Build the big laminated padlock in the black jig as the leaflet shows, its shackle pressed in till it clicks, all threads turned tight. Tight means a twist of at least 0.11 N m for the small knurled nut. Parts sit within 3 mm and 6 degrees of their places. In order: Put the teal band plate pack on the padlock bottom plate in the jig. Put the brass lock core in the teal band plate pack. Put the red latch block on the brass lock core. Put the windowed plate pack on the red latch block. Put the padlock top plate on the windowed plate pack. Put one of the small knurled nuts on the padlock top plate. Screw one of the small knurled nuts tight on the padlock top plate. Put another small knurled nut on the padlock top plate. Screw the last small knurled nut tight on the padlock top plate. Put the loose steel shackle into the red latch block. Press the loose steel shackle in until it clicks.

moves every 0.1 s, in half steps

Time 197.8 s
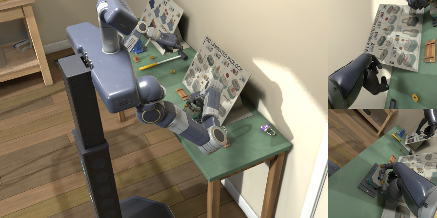C540 R522826630500600500449500586000t509537607i526556608m506545570r490542562l478540556e531781533 L500794717539586532411525538014t517474606i517432608m507457574r490460566l478461559e413793665

hold
Rt507506497
Ri497494496
Rt507506496i496494496
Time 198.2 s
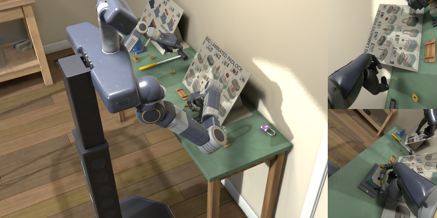C540 R522826631500600500449500586001t512535607i524557609m506545570r490542562l478540556e531781533 L500794717539586532411525538014t517474606i517432608m507457574r490460566l478461559e413793665

Rt507506496i496494496
Rt506507496i496493496
Rt505507496
Rt502499499i499499499
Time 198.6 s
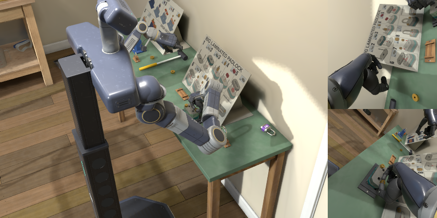C540 R522826631500600500449500586003t518534606i518560609m506545570r490542562l478540556e530781533 L500794717539586532411525538014t517474606i517432608m507457574r490460566l478461559e413793665

Ri500502499
Rt501497500i500504499
Rt499498500
Rt495499500i504501500
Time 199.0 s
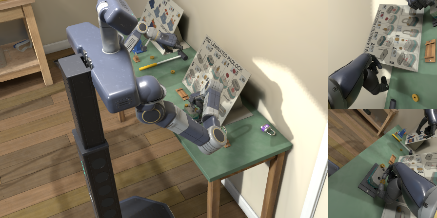C540 R522826630500600500449500586008t519531606i518563608m506545570r490542562l478540556e530781533 L500794717539586532411525538014t517474606i517432608m507457574r490460566l478461559e413793665

Rt490501500i508499500
Rt489502500i510496500
Rt493503500i507495500
Rt499505500i501494499
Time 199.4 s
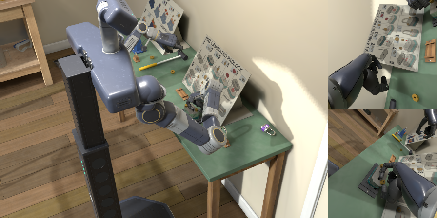C540 R522826630500600500449500586004t507533606i529560609m506545570r490542562l478540556e530781533 L500794717539586532411525538014t517474606i517432608m507457574r490460566l478461559e413793665

Rt504508499i496492498
Rt506509498i494491497
Rt506506498i496494498
Rt506505498
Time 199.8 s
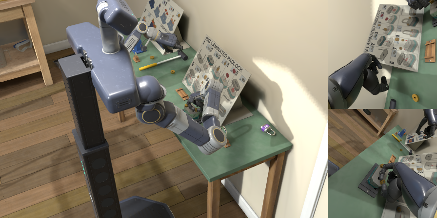C540 R522826630500600500449500586000t510536607i526555609m506545570r490542562l478540556e530781533 L500794717539586532411525538014t517474606i517432608m507457574r490460566l478461559e413793665

Rt506505497i497495496
Rt506505497i496495496
Rt506505497
Rt506506497i496495496
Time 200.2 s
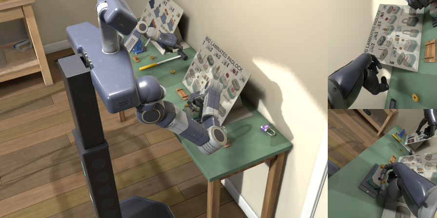C540 R522826630500600500449500586001t514535606i523557609m506545570r490542562l478540556e530781533 L500794717539586532411525538014t517474606i517432608m507457574r490460566l478461559e413793665

Rt506507496i497494496
hold
Rt504507496
Rt501499500i498501499
